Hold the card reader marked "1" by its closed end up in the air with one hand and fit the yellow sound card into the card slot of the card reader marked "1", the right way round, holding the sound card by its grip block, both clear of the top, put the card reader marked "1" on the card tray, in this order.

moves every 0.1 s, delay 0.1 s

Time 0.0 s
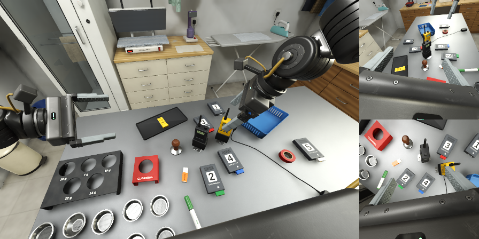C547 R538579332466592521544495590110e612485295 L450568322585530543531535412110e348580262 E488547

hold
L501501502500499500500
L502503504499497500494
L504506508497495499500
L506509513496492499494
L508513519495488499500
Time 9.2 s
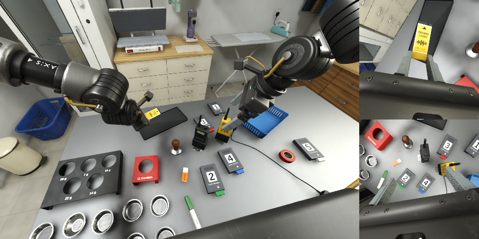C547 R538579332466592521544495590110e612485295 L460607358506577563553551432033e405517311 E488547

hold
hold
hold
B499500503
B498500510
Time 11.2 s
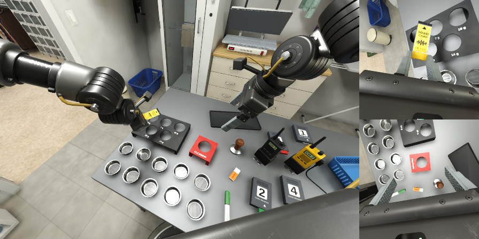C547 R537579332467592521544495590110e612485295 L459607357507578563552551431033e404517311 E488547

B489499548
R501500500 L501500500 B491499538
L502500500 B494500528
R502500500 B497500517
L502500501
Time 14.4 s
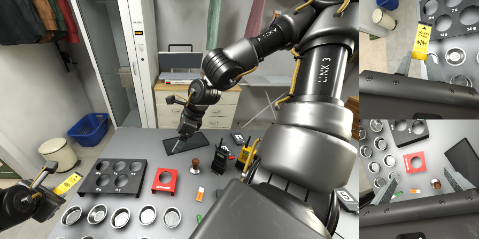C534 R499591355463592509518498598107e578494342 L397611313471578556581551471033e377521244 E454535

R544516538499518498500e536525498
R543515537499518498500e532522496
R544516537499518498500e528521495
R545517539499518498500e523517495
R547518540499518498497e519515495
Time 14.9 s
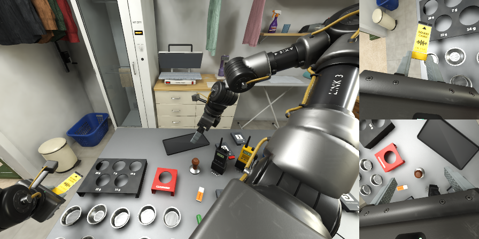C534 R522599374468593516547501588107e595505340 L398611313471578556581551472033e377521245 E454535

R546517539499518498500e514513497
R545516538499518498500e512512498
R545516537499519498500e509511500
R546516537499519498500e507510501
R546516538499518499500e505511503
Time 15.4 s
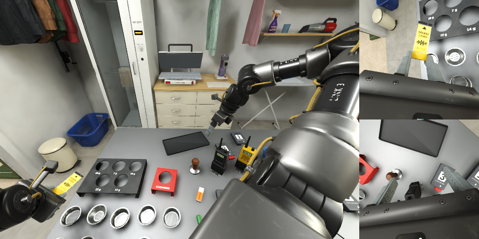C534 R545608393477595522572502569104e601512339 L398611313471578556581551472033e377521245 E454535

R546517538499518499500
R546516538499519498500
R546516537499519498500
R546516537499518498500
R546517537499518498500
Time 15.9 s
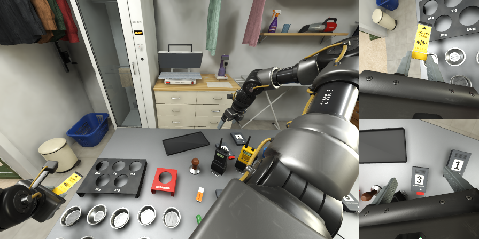C534 R569617411486596525590502543104e602520343 L398611313471578556581551472033e377521245 E454535

R546517536499518498500
R543518535499518499500
R537521531499516499500
R531526526500513499500
R523531518500510499500
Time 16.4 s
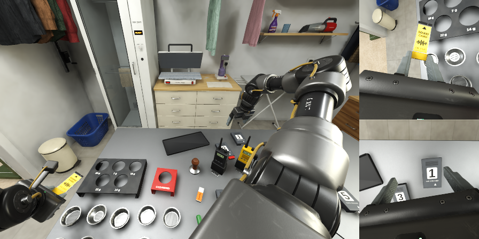C534 R589627427495597525599501517104e599534352 L398611313471578556581551472033e377521245 E454535

R515534513500507499500
R508533507
R504529503
R500520501
R500513500
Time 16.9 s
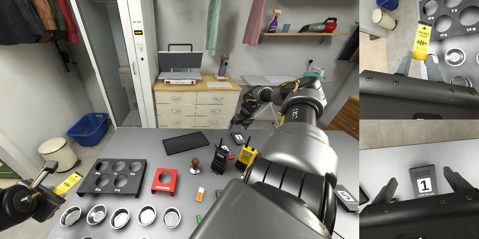C534 R594642430497597525599500511104e597547356 L397611313471578556581551471033e377521245 E454535

R499506500
hold
hold
R500500500
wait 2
R500504500500501500497
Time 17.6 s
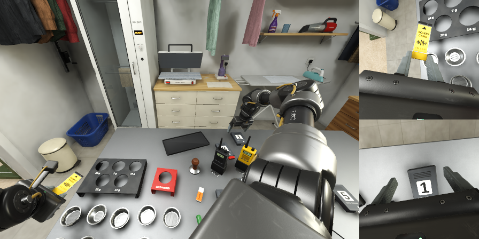C534 R594644430497597526599500511104e597549356 L398611313471578556581551471033e377521245 E454535

R501509500500501500489
R504515499500502500500
R504518500500502500494
R504517500500502500500
R502513500
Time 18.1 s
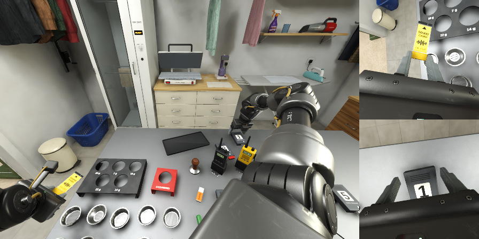C534 R595651430498597525600500508090e595552358 L397611313471578556581551472033e377521245 E454535

R501507500
hold
hold
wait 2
R500499500500500500460
R500499500500500500460
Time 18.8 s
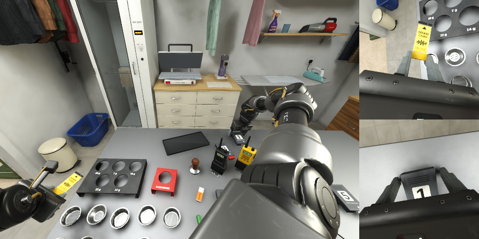C534 R596653430498597526600500507090e595552358 L398611313471578556581551471033e377521245 E454535

R500500500500500500460
R500500499500500500460
R500500499500500500490
R500500500500500500490
R500500500500500500490
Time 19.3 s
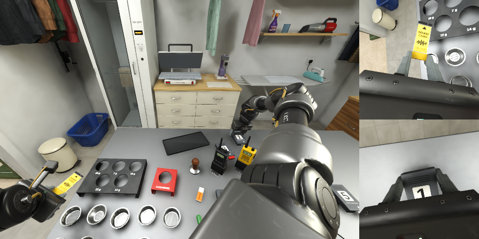C534 R596653430498597526600500507069e595552358 L398611313471578556581551471033e377521245 E454535

hold
hold
hold
hold
R500495500
R500489500
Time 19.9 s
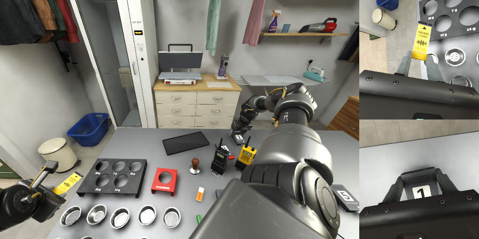C534 R596653430498597526600500508069e595552358 L398611313471578556581551471033e377521245 E454535

R498481499500501500500
R494475498500501501500
R485471496500501504500e507484493 L501500500
R476470493499501506500 L502500502500501500500
R466473491499502509500 L502500503
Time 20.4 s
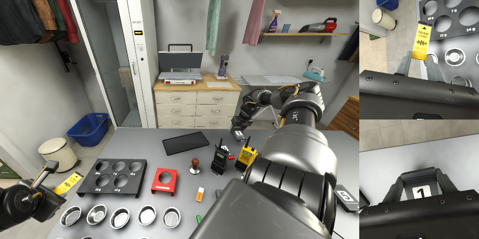C534 R590641429494596526600505506069e599547355 L398612314471578556581551471033e377522245 E454535

R456478488499503512500 L502499503500502499500
R448482487499504515500 L503498504
R442485486499504516500 L504499504500502499500
R440488485499504515500 L505499504
R440490484499505513500 L504499505500502500500
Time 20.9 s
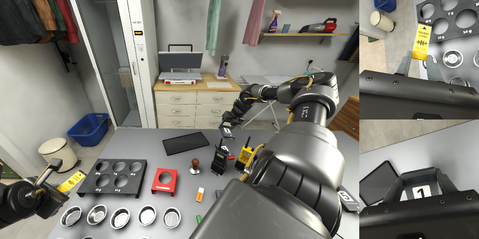C534 R564633423473593526596528499069e602541351 L400611316473578556581550469033e378522246 E454535

R440491483498505510500 L504499505500502500500
R441492482498505508500 L504500505500502499500
R442494480498505504500 L504499504500502499500
R443495479498505502500 L503499504
R445496479498505500500e483570514 L504499505500502500500
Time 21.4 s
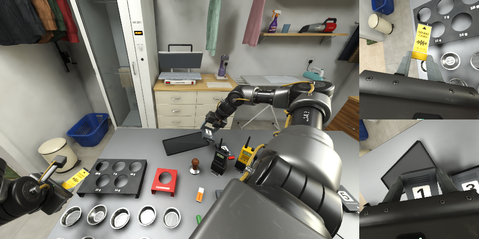C534 R534630414466590527592538489069e601553354 L402611318476578557580549466033e378522246 E454535

R447496480498505500500e470569518 L504500505500502499500
R445496480498505499500e460549522 L504499505500502499500
R443496479498505499500e454529524 L503499504500502499500
R443495479498505499500e454511524 L503500504501502500500
R445495478498505499500e453495524 L504499504501502500500
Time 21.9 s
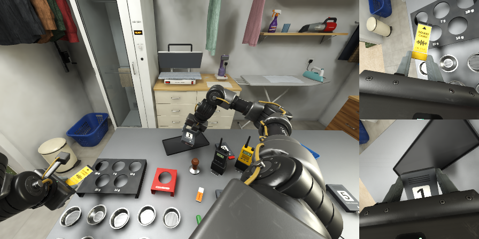C534 R506627404469591527591537479069e582574364 L404610321479579558579549463033e378523247 E454535

R447495479498505499500e455487522 L504499504500502500500
R447494480498505500500e454483520 L505499505500502499500
R448494481498505501500e452483517 L505500506500502499500
R451495482499504501500e453486513 L504500506
R454495482499504502500e457485510 L505500507500502500500
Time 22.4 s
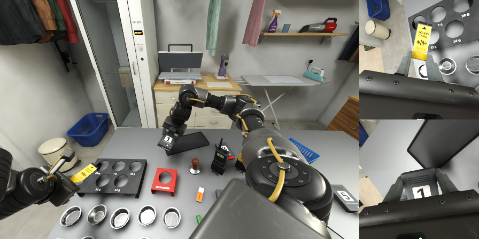C534 R480625395471592527589536471069e558567374 L406610324481579559578548461033e379524248 E454535

R457495484499504503500e460485507 L505500508
R459494486499504503500e462483505 L506500508500501500500
R459494487499503504500e465482503 L506499509500501499500
R460495487499503504500e465483501 L506500509500502499500
R461495486499503504500e465481500 L505500509e501503502
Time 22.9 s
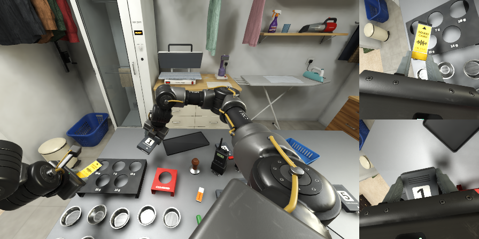C534 R458623388468591528584540464069e539558377 L409610328483579559578547458033e381524251 E454535

R461494486499504504500e464480498 L505500509e505501507
R461493487500504504500e464479496 L506500510500501500500e506499508
R462495487500503504500e465486495 L507501509500502500500
R464495488499503503500 L506501509
R468495489499503503500 L505500507
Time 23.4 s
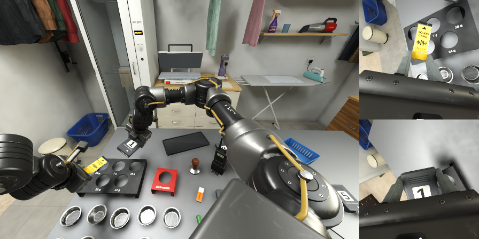C534 R439621382465589529579545459069e521550375 L412610333485579559577547457033e384525254 E454535

R474496491500502503500 L504500506500501500500
R481497493500501502500 L503500504
R488498495500501502500 L502500503
R494498497
hold
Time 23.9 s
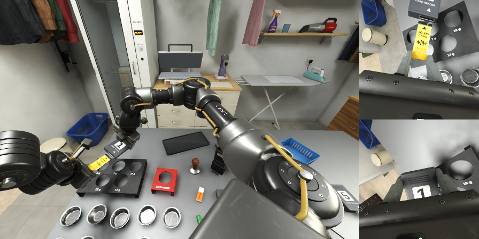C534 R430619379463588530577547457069e513551373 L413611335485579559576547456033e385526256 E454535

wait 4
R500500500 L500499499
hold
hold
hold
L501500501
L501500502
L502501503
L503501504
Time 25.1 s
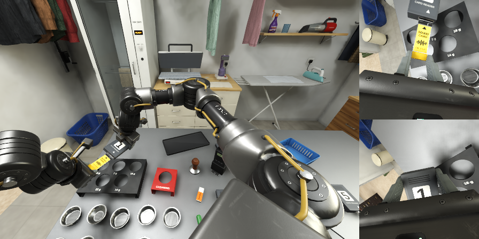C534 R429620379463588530577547457069e513551373 L413611336485579559576547456033e386526256 E454535

L503501505
L503501505
L502500504
L501500503
L501500501
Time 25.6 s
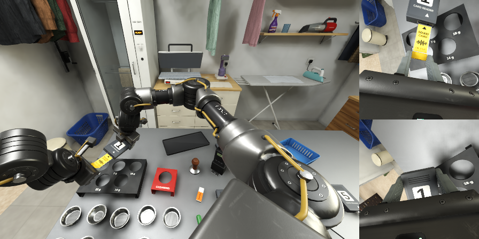C534 R429620379463588530577547457069e513551373 L414611338485579559576547456033e387527258 E454535

hold
hold
hold
L502500503
L504501507
L506502513
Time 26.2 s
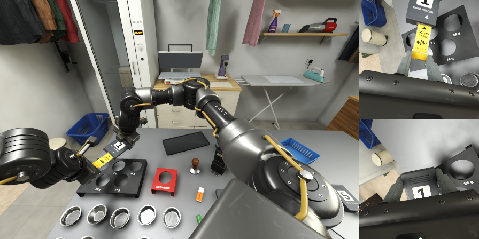C534 R430619379463588530577547457069e513551373 L415612340485579559577547456033e388527259 E454535

L507502516
L508503517
L509503517
L508503517
L508502517
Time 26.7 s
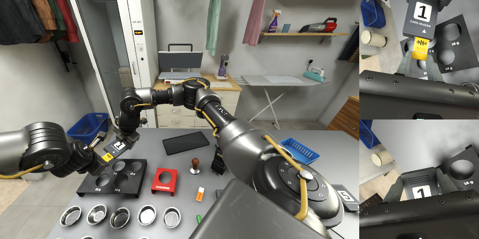C534 R430620379463588530577547457069e513551373 L419613348485579559577547456033e394531265 E454535

L507502515
L506502512
L505501510
L504501508
L504501508
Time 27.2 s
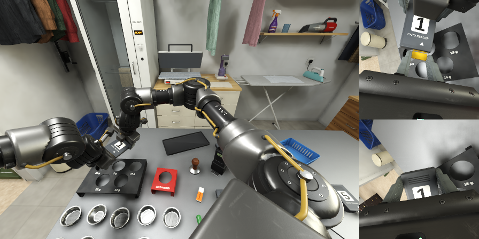C534 R430620380463588531577547457069e514551373 L422614354485580559576547456033e399533268 E454535

R499498496499500500500 L504501508
hold
R498498495
hold
L501499501
L500498498
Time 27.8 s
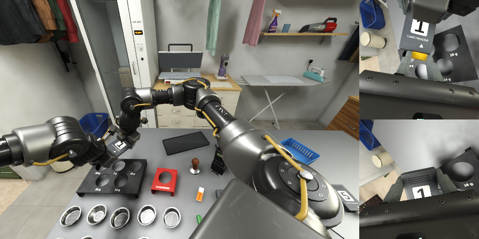C534 R430620380464588531577547456069e513551373 L422615355485580558576547456033e400533269 E454535

L499498496
L498498495
L498498495
L498499496501500499500
hold
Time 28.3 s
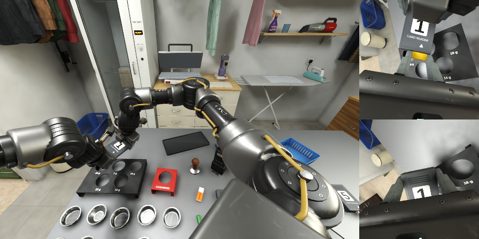C534 R429619379463588530577547456069e513550373 L422614354485579559577547456033e398533268 E454535

hold
hold
L499499498500500500519
hold
hold
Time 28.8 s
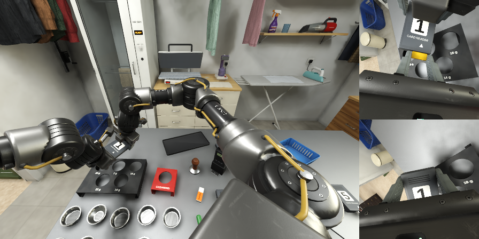C534 R430619379463588530577547456069e513550373 L422614353486579559577547456048e398533268 E454535

hold
L499499497
L498498494
R501499500 L496496488
R502499500 L494493482
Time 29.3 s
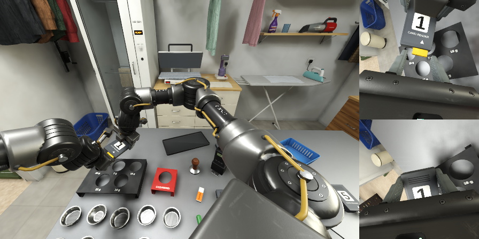C534 R430620379463588530577547456069e513551373 L421613351486579559577547456052e396532266 E454535

R507501503499501499500 L493492479
R516503506499503498500e507495502 L493492479
R527506512498505496500e514489503 L495494484e492490490
R538508517497507494500e519490504 L497497491
R547510521496509493500e525492505 L499499496
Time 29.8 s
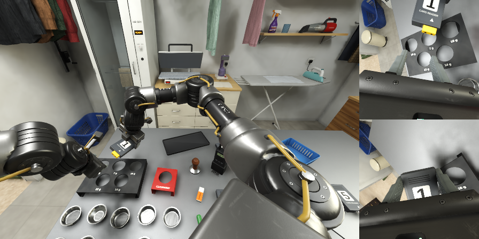C534 R440622384470591530576542450069e519548375 L418610343486579560577547456052e391527261 E454535

R551512523496510492500e525491504
R553512523496510492500e527493504
R553513523496511492500e524491502
R553512523496511492500e524494502
R553512523496510491500e524500502 L500499499
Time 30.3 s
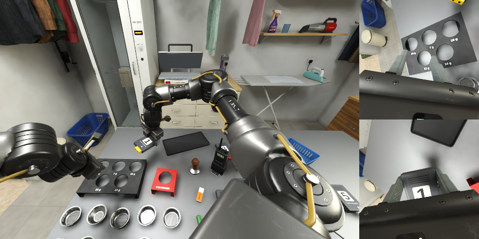C534 R466629395488595527570528434069e532544376 L418610342486579559577547456052e390527260 E454535

R554511523496510491500e524504502
R554513523496510491500e521504501
R553512522497510492500e516498500
R552511522497510492500e516496499
R551510522496510492500e512502500
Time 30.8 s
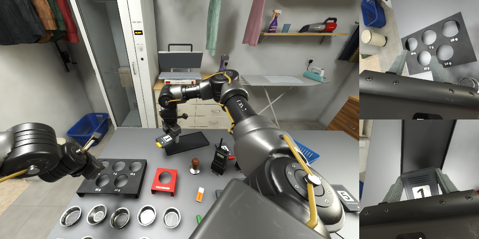C534 R494635406507598521561513421069e542544376 L417610342486579559577547456052e390527260 E454535

R551511522496510492500e512505500
R547514520497509493500
R540518517498508493500
R530520512498506495500
R518522507499503497500
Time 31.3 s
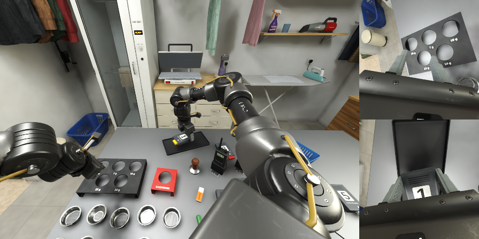C534 R515644416521597513549501413069e545549376 L417610342486579559577547456052e390527260 E454535

R509521503
R503518501500501499500
R500512500
R499506499
R499502499
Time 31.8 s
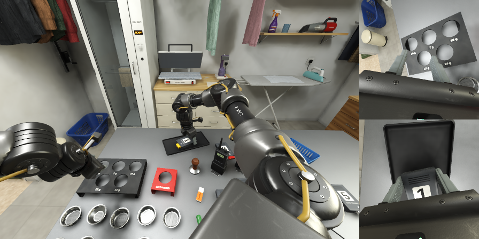C534 R518652417523597512548500412069e544554377 L417610342486579559577547456052e390527260 E454535

hold
hold
hold
R500501499500500500512
hold
hold
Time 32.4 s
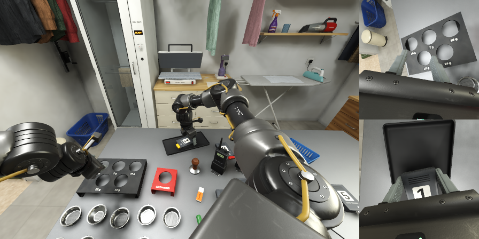C534 R518652417523597513547500412078e544554377 L417610342486579559577547456052e390527260 E454535

R500500500
hold
R500496500
R500491500
R500482499
R499474499
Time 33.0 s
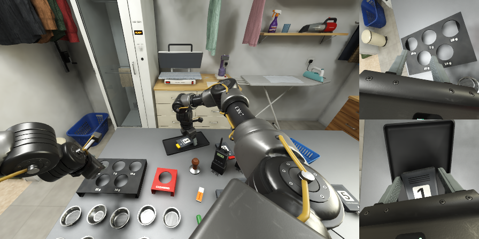C534 R518650417523597513548500412081e545553377 L417610342486579559577547456052e390527260 E454535

R498465499
R497459498e503475498
R497458498e502472497
R497463498e501473496
R498472498e499480497
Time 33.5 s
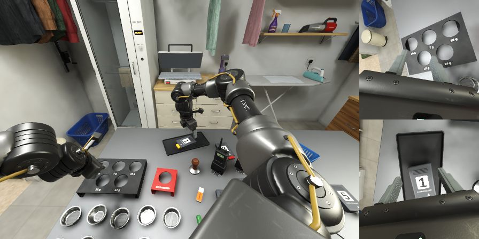C534 R517632416522597513548500412081e547541375 L417610342486579559577547456052e390527261 E454535

R498481499e499485497
R499491500e499491498
R500497500
hold
hold
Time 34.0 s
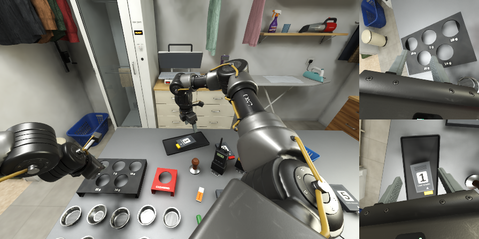C534 R516625416523597513548500412081e546537375 L417610342486579559577547456052e390527260 E454535

hold
hold
hold
hold
hold
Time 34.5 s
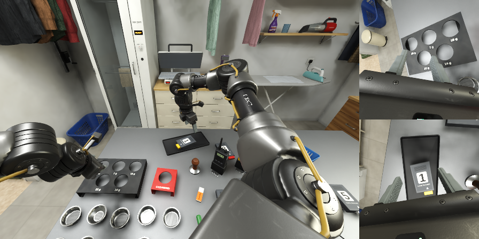C534 R516625416523597513548500412081e546537375 L417610342486579559577547456052e390527260 E454535

hold
hold
hold
hold
hold
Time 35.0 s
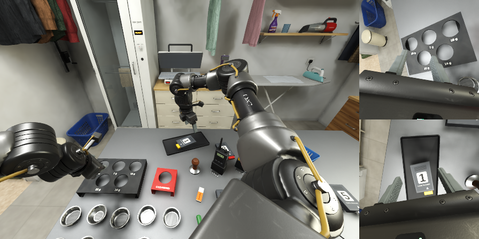C534 R516625416523597513548500412081e546537375 L417610342486579559577547456052e390527260 E454535

done
